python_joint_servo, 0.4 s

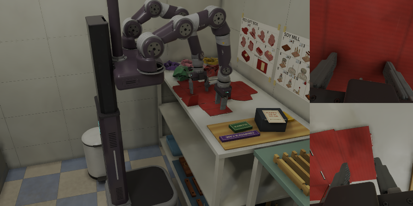R joints -1 65 1 102 27 12 -24, 453 -158 50, 0 10 -100, -1 -100 -10, 50. L joints -5 51 45 66 35 20 -118, 451 109 17, 0 -20 -98, -100 0 0, 94. Torso joints 830. Base. Camera -245 -1321 768, 24 85 -47, 96 -29 -3
right.servo_j([-0.024, 1.139, 0.025, 1.776, 0.463, 0.218, -0.419])
right.gripper.move(0.050)
left.servo_j([-0.091, 0.882, 0.793, 1.156, 0.606, 0.352, -2.052])
left.gripper.move(0.094)
torso.move(0.830)
base.move(0.000, 0.000, 0.000)

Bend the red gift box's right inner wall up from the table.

right.servo_j([0.000, 1.220, 0.072, 1.689, 0.565, 0.185, -0.546])
left.servo_j([-0.091, 0.904, 0.794, 1.133, 0.620, 0.360, -2.065])
